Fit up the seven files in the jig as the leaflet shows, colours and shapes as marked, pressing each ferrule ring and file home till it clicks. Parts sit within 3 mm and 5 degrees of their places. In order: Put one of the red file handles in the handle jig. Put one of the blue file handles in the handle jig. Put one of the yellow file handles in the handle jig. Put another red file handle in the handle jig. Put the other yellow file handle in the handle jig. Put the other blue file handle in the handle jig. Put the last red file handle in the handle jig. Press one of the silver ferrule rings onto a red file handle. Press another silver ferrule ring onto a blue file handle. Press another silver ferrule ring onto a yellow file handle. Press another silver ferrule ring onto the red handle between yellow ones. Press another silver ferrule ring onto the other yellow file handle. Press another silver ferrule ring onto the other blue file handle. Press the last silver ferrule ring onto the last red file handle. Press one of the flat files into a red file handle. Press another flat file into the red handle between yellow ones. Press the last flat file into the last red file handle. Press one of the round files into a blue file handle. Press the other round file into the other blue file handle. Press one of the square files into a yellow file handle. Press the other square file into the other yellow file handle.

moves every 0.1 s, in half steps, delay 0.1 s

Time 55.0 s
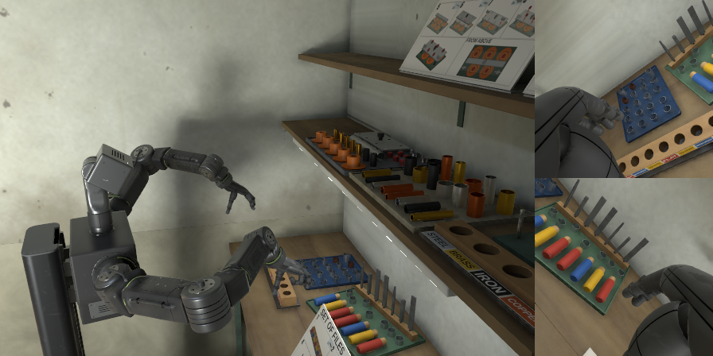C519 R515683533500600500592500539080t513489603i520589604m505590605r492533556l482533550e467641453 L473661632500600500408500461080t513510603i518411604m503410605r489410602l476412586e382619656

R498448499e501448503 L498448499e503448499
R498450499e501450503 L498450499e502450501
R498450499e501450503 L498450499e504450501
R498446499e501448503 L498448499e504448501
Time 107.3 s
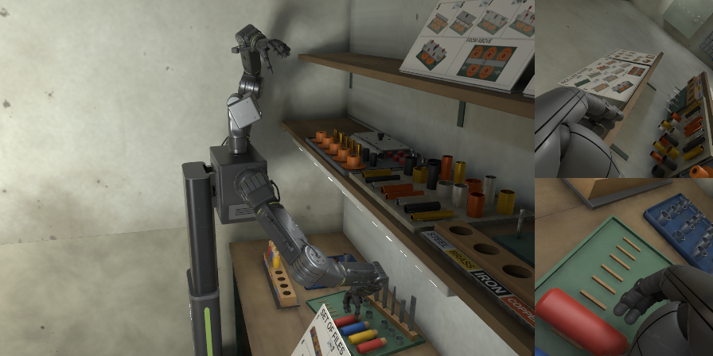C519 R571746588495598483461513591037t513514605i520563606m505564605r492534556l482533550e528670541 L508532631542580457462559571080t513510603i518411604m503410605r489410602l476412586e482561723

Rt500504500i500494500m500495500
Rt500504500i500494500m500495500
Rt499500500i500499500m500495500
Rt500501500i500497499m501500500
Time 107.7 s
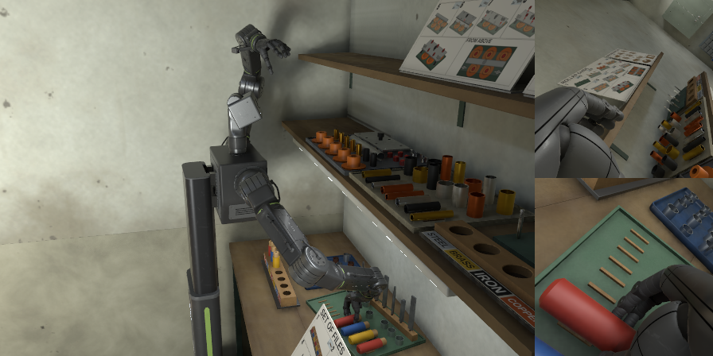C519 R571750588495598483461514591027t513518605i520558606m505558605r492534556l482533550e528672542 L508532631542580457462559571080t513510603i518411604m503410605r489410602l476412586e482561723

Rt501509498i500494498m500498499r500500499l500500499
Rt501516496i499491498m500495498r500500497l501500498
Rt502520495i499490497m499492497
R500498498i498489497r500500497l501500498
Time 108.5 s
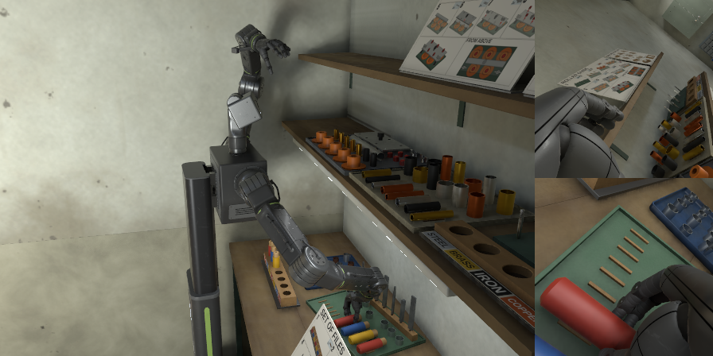C519 R571750588495598483461514591024t513520604i519557606m506557605r492533551l483533547e528671542 L508532631542580457462559571080t513510603i518411604m503410605r489410602l476412586e482561723

Rt501518495r500500498l500500498
hold
R496488502502498496500
R492470506506498490500r500501499l500501499
R484454522514494482500
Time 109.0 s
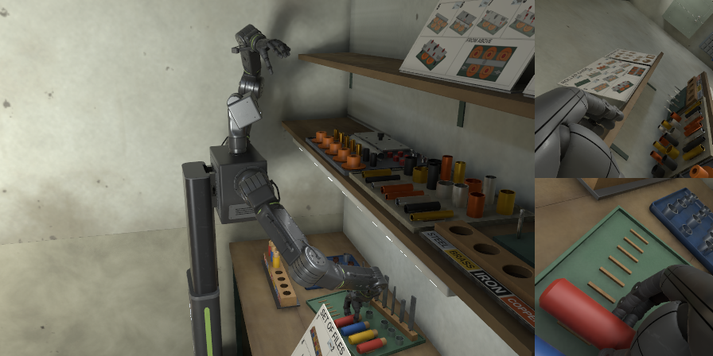C519 R571749588496599484461514591024t513520604i519557606m506557605r492533549l482533544e528671542 L508532631542580457462559571080t513510603i518411604m503410605r489410602l476412586e482561723

R472448544522492474500
R462450566526490470500
R454454580530490466500i499489497m499492497r499501499l500501499
R452456586530490466500
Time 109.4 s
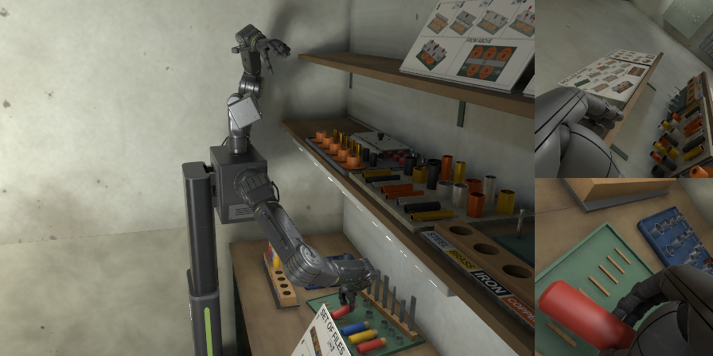C519 R568741595511599495458509590024t513520605i519557606m506557605r492534548l482534544e524667536 L508532631542580457462559571080t513510603i518411604m503410605r489410602l476412586e482561723

R452458588532488466500
R450460588532488466500
R450462590532488466500r500501499l500501500
R446462588532490466500
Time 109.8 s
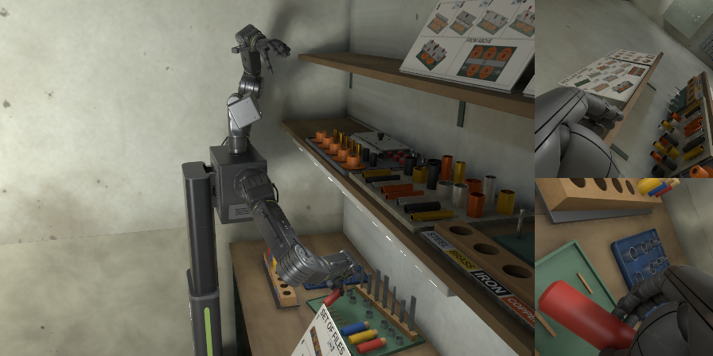C519 R562735608528595511454503589024t513520604i520557606m505557605r491535547l482535543e519665532 L508532631542580457462559571080t513510603i518411604m503410605r489410602l476412586e482561723

R444464586530490464500
R440466584530490464500
R436470580530490464500
R432472576528490464500
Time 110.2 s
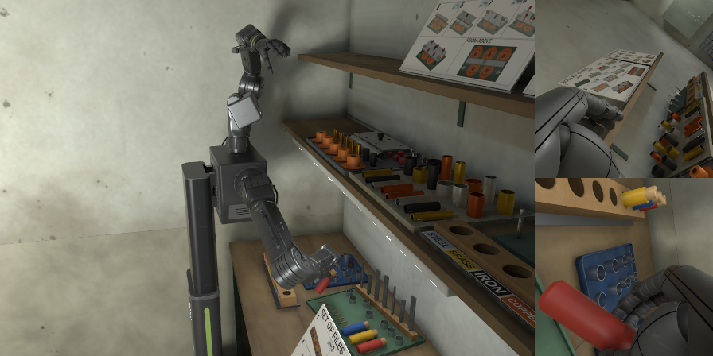C519 R553728625547583531449498586024t513520604i520557606m505557605r491536547l481535543e515666531 L508532631542580457462559571080t513510603i518411604m503410605r489410602l476412586e482561723

R430474570526492466500
R428476568526492466500
R424478566526494464500
R416480562526494462500
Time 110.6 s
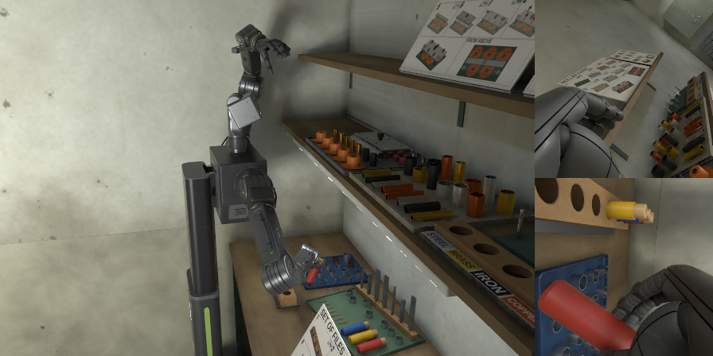C519 R542724637560566545444496583024t513520604i520557606m505557605r491536547l481535543e507673532 L508532631542580457462559571080t513510603i518411604m503410605r489410602l476412586e482561723

R408482560524496460500
R402484558524496460500
R398490556524496460500
R398496554524496460500
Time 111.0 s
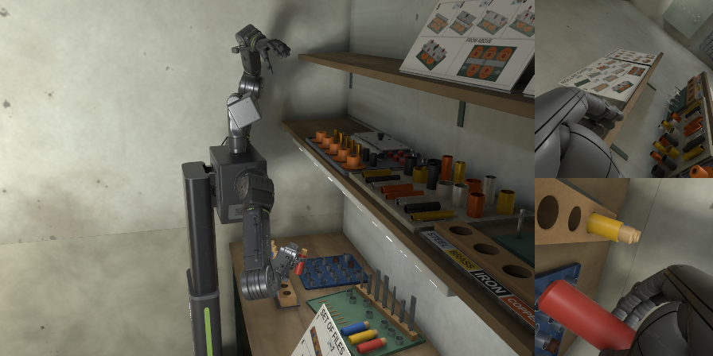C519 R528720648572544554441497581024t513520604i520557606m505557605r491536547l481535543e492681537 L508532631542580457462559571080t513510603i518411604m503410605r489410602l476412586e482561723

R398504552524498460500
R408516548522498464500
R422534540520498470500
R446536528514498480500
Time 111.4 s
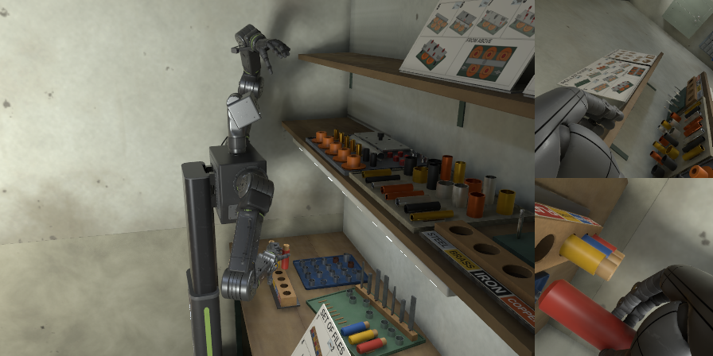C519 R512721656578519559440500580024t513520604i520557606m505557605r491536547l481535543e476686543 L508532631542580457462559571080t513510603i518411604m503410605r489410602l476412586e482561723

R470526516
R488512506502498496500
hold
hold
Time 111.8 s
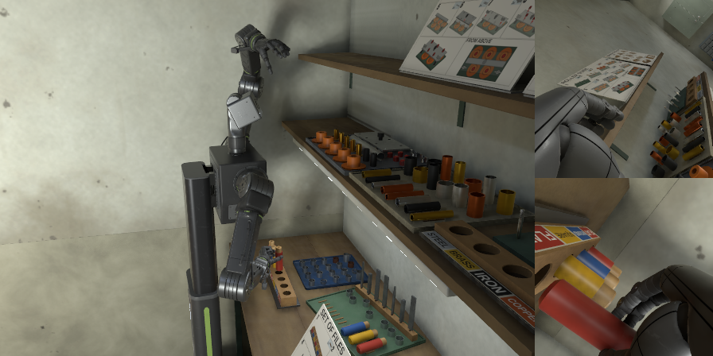C519 R507725659579511561439500579024t513520604i520557606m505557605r491536547l481535543e473689547 L508532631542580457462559571080t513510603i518411604m503410605r489410602l476412586e482561723

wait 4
R500500500
hold
hold
R498508502498500502500
R496516502
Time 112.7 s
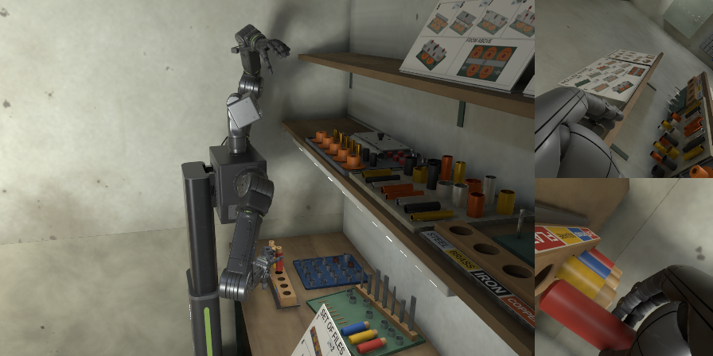C519 R507725659579511561439500579024t513520604i520557606m505557605r491536547l481535543e474689547 L508532631542580457462559571080t513510603i518411604m503410605r489410602l476412586e482561723

R496528502
R496536502500500502500
R498544502
R500546500
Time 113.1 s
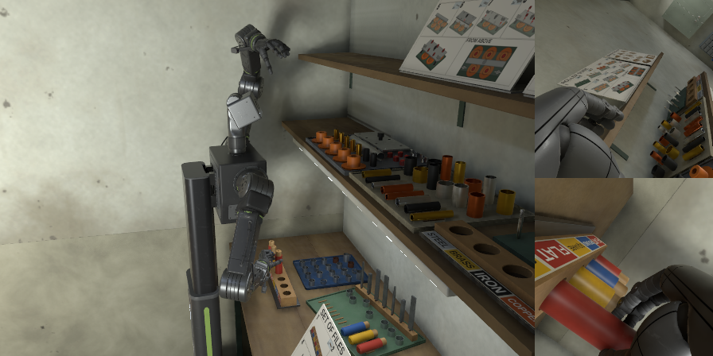C519 R506730659578513561439500579024t513520604i520557606m505557605r491536547l481535543e474690548 L508532631542580457462559571080t513510603i518411604m503410605r489410602l476412586e482561723

R500540500
R500530500
R498518500
hold
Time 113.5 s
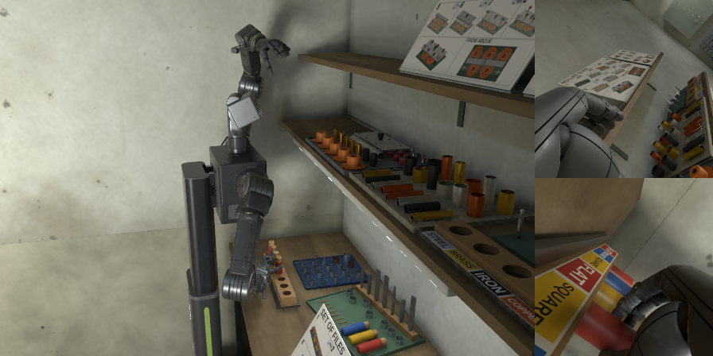C519 R506736659578513561439500579024t513520604i520557606m505557605r491536547l481535543e476692550 L508532631542580457462559571080t513510603i518411604m503410605r489410602l476412586e482561723

hold
hold
Rt501514497i499491498m500494498
Rt500505499i500497499m500498499
R498498500t500499500i500501500m500501500
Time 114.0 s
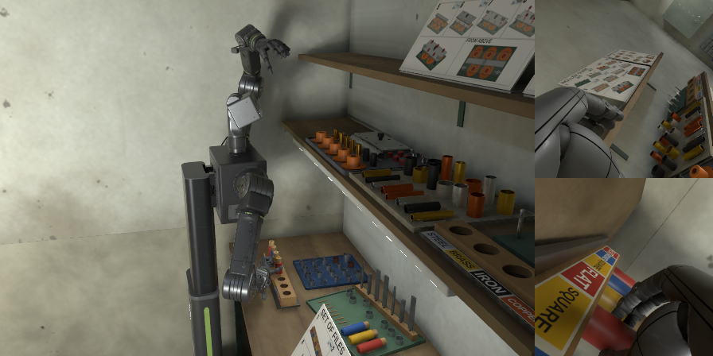C519 R506737659578513561439500579025t513519605i520557606m505557605r491536547l481535543e476692551 L508532631542580457462559571080t513510603i518411604m503410605r489410602l476412586e482561723

R496496498t500499500m500501500
R488490492498500504500t500499500i500502500m500502500
R484482484496500508500t500498500i500502500m500502500
R486482474494496516500t500495500i500507500m500505500r500499501l500499501
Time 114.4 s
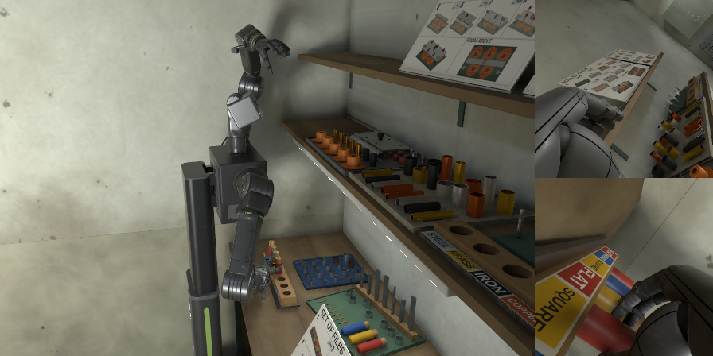C519 R505736658578514561439500579029t513517605i520559606m505559605r491536547l481535543e475692550 L508532631542580457462559571080t513510603i518411604m503410605r489410602l476412586e482561723

R496484466494492522500t500492500i500510500m500509500r500498503l500500502
R508490456494488528500t500494500i500508499r500499505l500499503
R516492450494484532500l501498505
R524496442494480536500t500499500r500500502
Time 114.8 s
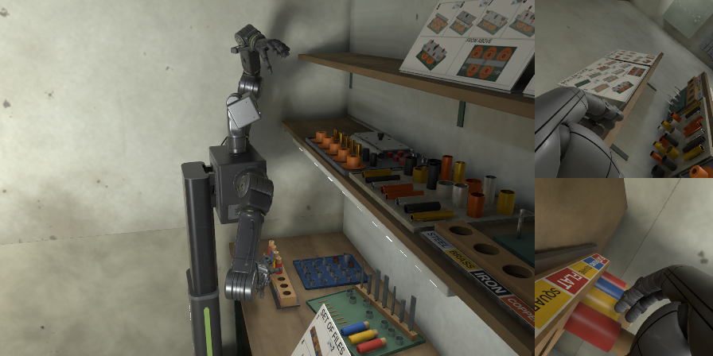C519 R505734653573526563436494576045t513510605i520568605m505568605r491534551l481534545e479687544 L507532631542580457462559571080t513510603i518411604m503410605r489410602l476412586e482561723

R526496438496478538500r500500502l500500502
R528498438496478538500l500500501
R528500442496478536500r500500502l500500501e632436472
R526500446496480532500e618438484
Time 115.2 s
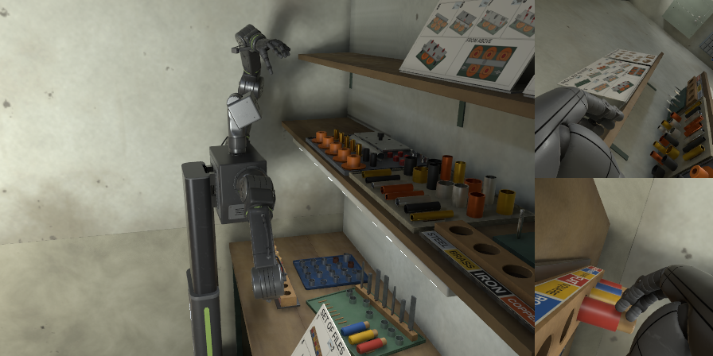C519 R508734643557542571429482568046t513510605i520569605m505569605r491534553l482533549e498679535 L508532631542580457462559571080t513510603i518411604m503410605r489410602l476412586e482561723

R524500448496480530500r500500502
R524500450496482530500l501500501
R524500452496482530500
R526500452496482530500
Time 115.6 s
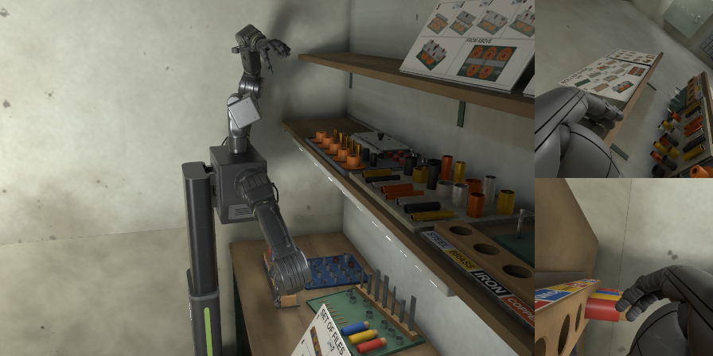C519 R512734634541552575427470561046t513510605i520569605m505569605r491534555l482533550e516669533 L508532631542580457462559571080t513510603i518411604m503410605r489410602l476412586e482561723

R526500450494482530500
R530500446494482532500
R534500442492482534500
R540500436490482536500
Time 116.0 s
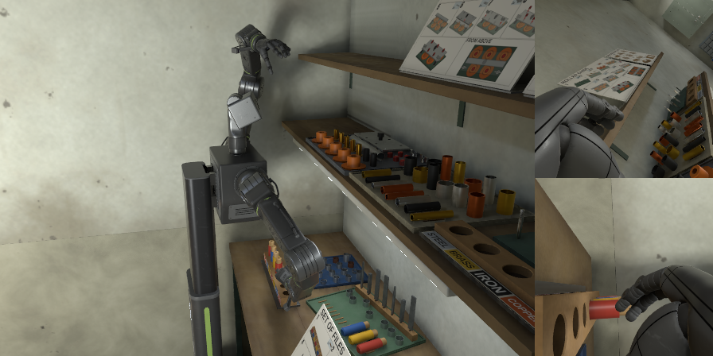C519 R516734625523560577427458555046t513510605i520569605m505569605r492534555l482533550e524661533 L508532631542580457462559571080t513510603i518411604m503410605r489410602l476412586e482561723

R548500430488482536500
R558500422484484538500
R568498416480486538500
R582496410474490536500
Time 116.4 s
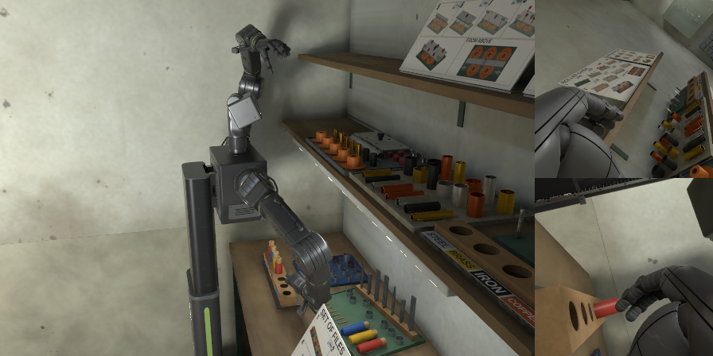C519 R524735613502568574432447551046t513510605i520569605m505569605r491534555l482533550e529655533 L508532631542580457462559571080t513510603i518411604m503410605r489410602l476412586e482561723

R590494408470494532500
R598492410466500526500e524470506
R602490414462504522500
R608490420460510514500
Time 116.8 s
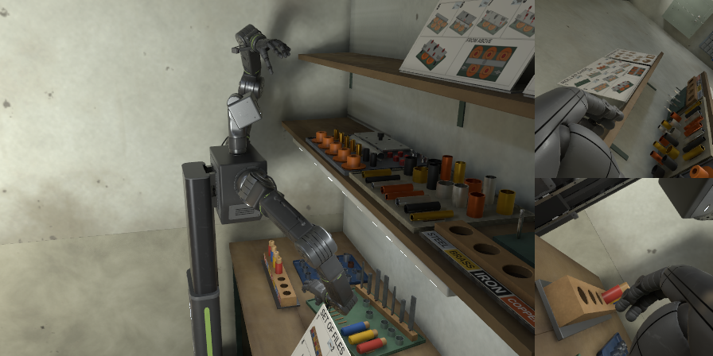C519 R538734597487578561441444558046t513510605i520569605m505569605r492534555l482533550e532650533 L508532631542580457462559571080t513510603i518411604m503410605r489410602l476412586e482561723

R610488424456512508500
R610490428454514504500
R608490432454516502500
R606496434454516502500
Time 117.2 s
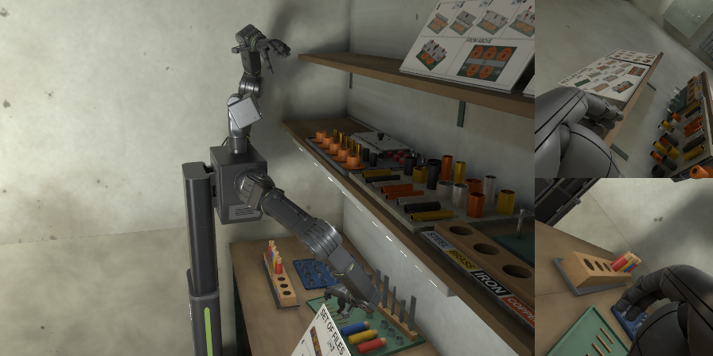C519 R556733583485590541448457574046t513510605i520569605m505569605r492534555l482533550e536646534 L508532631542580457462559571080t513510603i518411604m503410605r489410602l476412586e482561723

R606500436454516502500
R602510440454514504500
R594520446456512506500
R572536458462510508500
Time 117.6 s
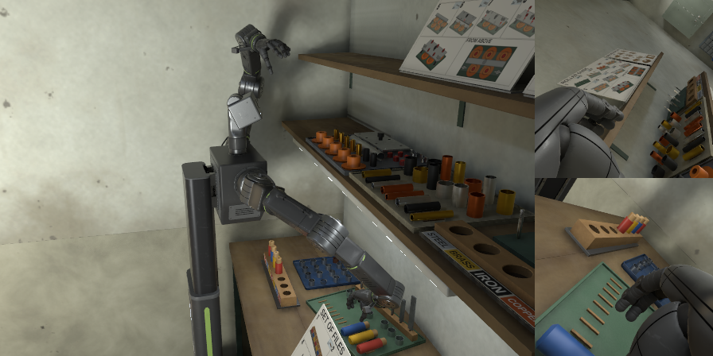C519 R574734571485597518456477587046t513510605i520569605m505569605r492534555l482533550e541644538 L508532631542580457462559571080t513510603i518411604m503410605r489410602l476412586e482561723

R550546472470508508500
R526538486
hold
R502508502
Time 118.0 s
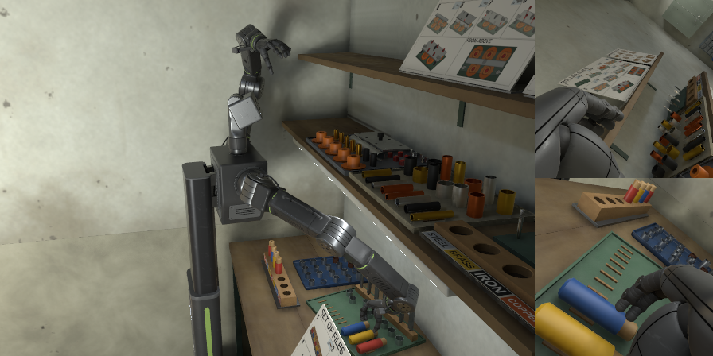C519 R582740565480598503460489591046t513510605i520569605m505569605r492534555l482533550e548650549 L508532631542580457462559571080t513510603i518411604m503410605r489410602l476412586e482561723

hold
hold
hold
hold
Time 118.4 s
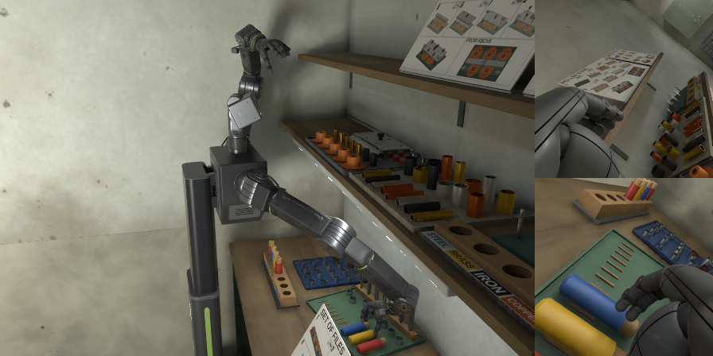C519 R582741565481598503460489591046t513510605i520569605m505569605r492534555l482533550e549652550 L508532631542580457462559571080t513510603i518411604m503410605r489410602l476412586e482561723

hold
R496498502
hold
R496496502
hold
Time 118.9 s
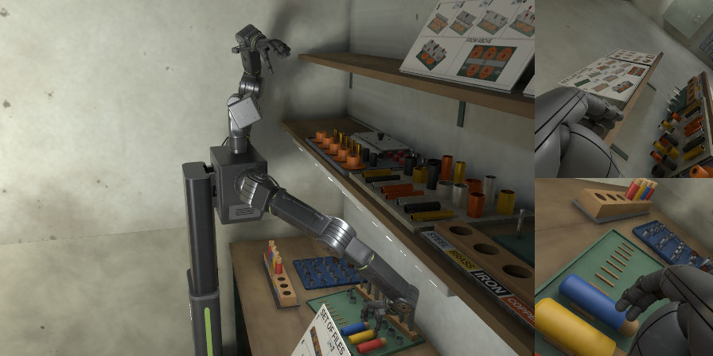C519 R582741566481598503460489591046t513510605i520569605m505569605r492534555l482533550e549651550 L508532631542580457462559571080t513510603i518411604m503410605r489410602l476412586e482561723

hold
hold
R494522502t500503500i500497500m500497500
R490544502500502500500t500505500i500495500m500495500
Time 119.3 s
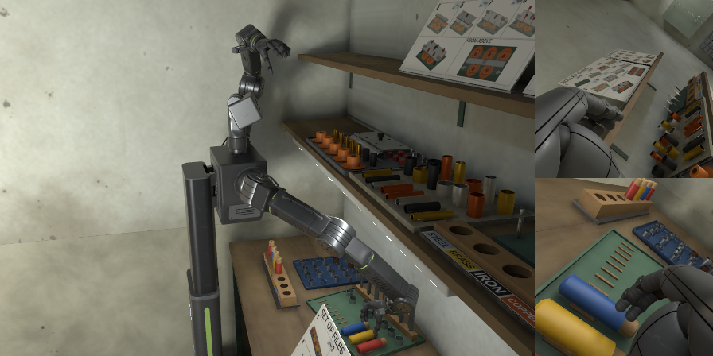C519 R582741566481598503460489591046t513510605i520569605m505568605r492534555l482533550e549651549 L508532631542580457462559571080t513510603i518411604m503410605r489410602l476412586e482561723

R490554502i500495500m500495500
R492546502t500505500i500495500m500495500
R494528502t500504500i500496500m500495500
Rt500504500i500496500m500495500
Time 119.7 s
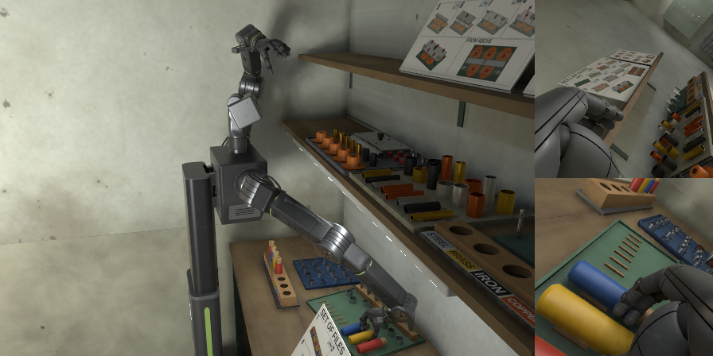C519 R581748566481598503461489591036t513514605i520563605m505563605r492534555l482533550e549658554 L508532631542580457462559571080t513510603i518411604m503410605r489410602l476412586e482561723

Rt500505500i500496500m500495500
Rt500505500i500496500m500495500
Rt500501500i500496500m500501500
Rt500502499i500501500m500499499
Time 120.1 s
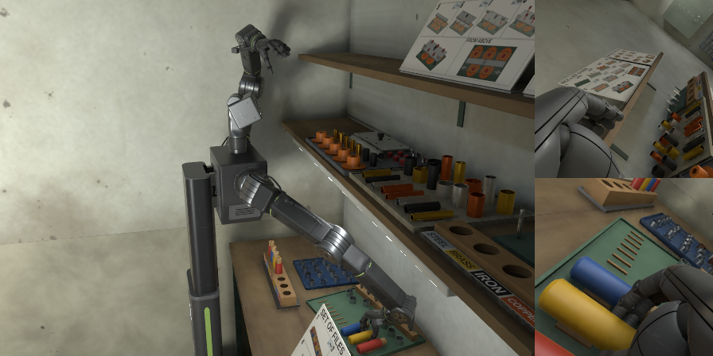C519 R581750566481598503461489591027t513518605i520559605m505558606r492534555l482533550e549660555 L508532631542580457462559571080t513510603i518411604m503410605r489410602l476412586e482561723

Rt500509498i499498500m500496499r500500499l500500499
R498494500t501516496i499494499m500492498r500500497l500500498
R496472500506494496500t501519495i499491498m500490497
R496444500514490490500l501500498
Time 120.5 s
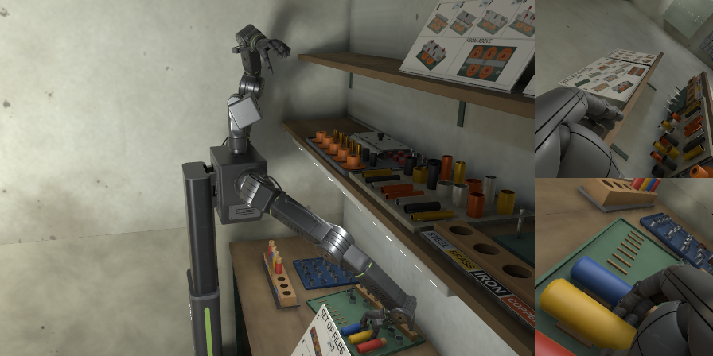C519 R581750566481598503461489591025t513520604i520558605m505558605r492534554l482533549e549660555 L508532631542580457462559571080t513510603i518411604m503410605r489410602l476412586e482561723

R490420504524484484500t501518495i499491497m499490496r500500498l501500498
R484410510530480480500r500500498
R472414526534476478500r500500498l500500498
R460420544534474476500
